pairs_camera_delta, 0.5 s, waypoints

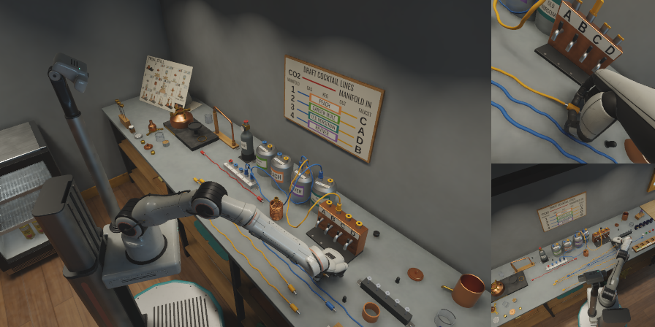R 324 462 1380, 3 76 64, 75 -44 50, 2, tips 24 49 154, 26 82 156, 9 64 88, -15 62 79, -32 60 71. Base. Camera 2029, -6 -79 -61

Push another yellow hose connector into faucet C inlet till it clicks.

position x=+0 y=-3 z=-3 grip=+5 thumb thumb_x=+0 thumb_y=-4 thumb_z=+0 index index_x=+0 index_y=+3 index_z=+0 middle middle_x=+0 middle_y=+0 middle_z=+0 ring ring_x=+0 ring_y=+0 ring_z=+0 little little_x=+1 little_y=+0 little_z=+0 | base forward=+0 left=+0 turn_left=+0.0
